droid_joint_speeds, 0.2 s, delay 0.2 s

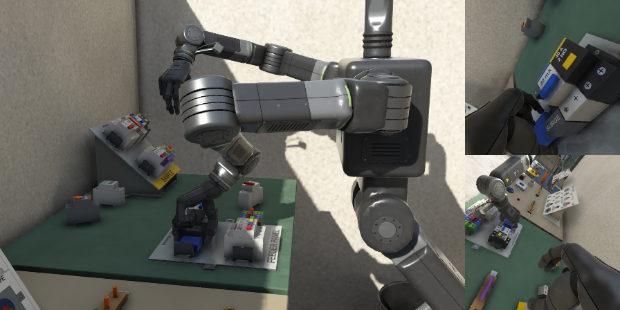R joints 107 43 -91 79 124 -74 -44, 521 -165 283, 0 0 -100, 18 98 0, 52, tips 15 13 124, 24 80 126, 6 80 125, -10 40 66, -21 39 60. L joints 94 29 -122 123 40 -91 98, 406 157 29, 0 39 -92, -100 0 0, 37, tips 15 -10 124, 16 -83 126, 6 -43 74, -10 -41 66, -21 -39 59. Torso joints 296. Base. Camera 160 1099 458, 16 -96 -23, -99 -16 1

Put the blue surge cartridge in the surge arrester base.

[0.00, 0.00, 0.00, 0.00, 0.00, 0.00, 0.00, 0.46, 0.000, 0.000, 0.000, 0.000, 0.000, 0.000, 0.000, 0.000, 0.000, 0.000, 0.000, 0.000, 0.000, 0.000, 0.000, 0.00, 0.00, 0.00, 0.00, 0.00, 0.00, 0.00, 0.66, 0.001, -0.022, 0.001, -0.006, 0.019, 0.000, 0.000, 0.000, 0.000, 0.000, 0.000, 0.000, 0.000, 0.000, 0.000, 0.000, 0.000, 0.000, 0.00]
